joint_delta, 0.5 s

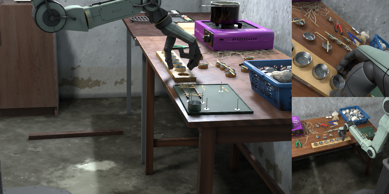R joints -8 3 99 -8 -66 13, 601 69 40, 0 0 -100, 100 -6 0, 52, tips 20 21 149, 31 91 150, 8 92 150, -13 49 79. Torso joints 675. Camera 128 -1586 480, 19 93 -31, 98 -20 1

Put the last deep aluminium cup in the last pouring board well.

R521498547516458473499t500500500i500500500m500500500r500500500
